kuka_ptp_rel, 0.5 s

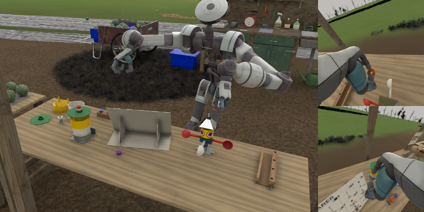R joints 106 49 -73 101 55 -83 92, 829 -216 453, 21 30 -93, 82 -57 0, 20, tips 24 30 133, 25 87 135, 8 54 93. L joints 73 63 -41 109 45 -91 81, 743 429 358, 17 -17 -97, -70 -71 1, 10, tips 24 -35 134, 26 -78 135, 9 -54 85. Torso joints 511. Base. Camera 2066 1011 1085, -71 -54 -45, -61 79 1

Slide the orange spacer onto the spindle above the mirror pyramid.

R: PTP_REL {A1 -0.03, A2 0.12, A3 0.04, A4 0.06, A5 0.04, A6 0.06, A7 -0.03}
R: GRIP(20.5)
L: PTP_REL {A1 0.05, A2 -0.04, A3 -0.02, A4 0.11, A5 -0.05, A6 -0.14, A7 0.06}
L: GRIP(6.3)
SET_base({forward -2.0, left -7.2, turn_left 1.61})
